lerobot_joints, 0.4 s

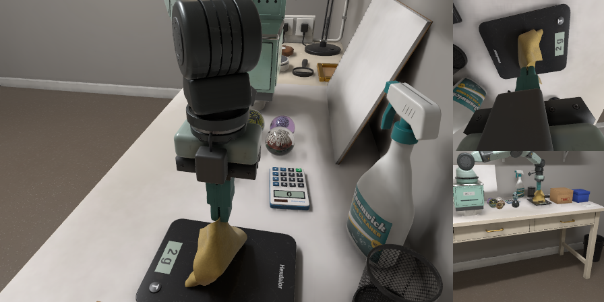R joints 5 72 40 57 -43 64 31, 631 100 129, 1 0 -100, 0 -100 0, 2. Camera 933 180 425, -82 -19 -54, -22 98 -2
{"j1.pos": 4.9, "j2.pos": 71.5, "j3.pos": 39.7, "j4.pos": 56.6, "j5.pos": -42.5, "j6.pos": 63.9, "j7.pos": 31.5, "grip.pos": 2}

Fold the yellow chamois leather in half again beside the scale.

{"j1.pos": 5.6, "j2.pos": 66.4, "j3.pos": 40.6, "j4.pos": 57.1, "j5.pos": -40.0, "j6.pos": 68.2, "j7.pos": 30.4, "grip.pos": 0}
